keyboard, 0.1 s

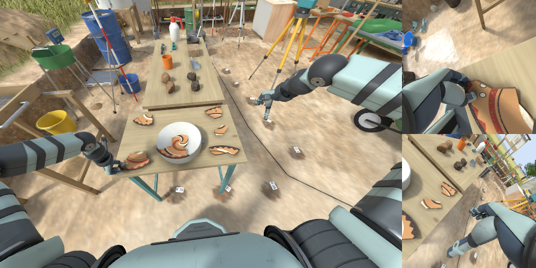R 256 397 429, -7 99 -8, -7 7 99, 81, tips 13 -10 103, 18 89 104, 3 90 105, -11 90 102. L -407 648 286, 46 82 34, 67 -57 47, 7, tips 13 -34 103, 19 -54 104, 5 -54 106, -8 -34 53. Base. Head -6 52. Camera 1492, -1 80 61, 100 1 0

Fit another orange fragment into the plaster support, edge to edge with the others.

L> r5 i2 l3 x6
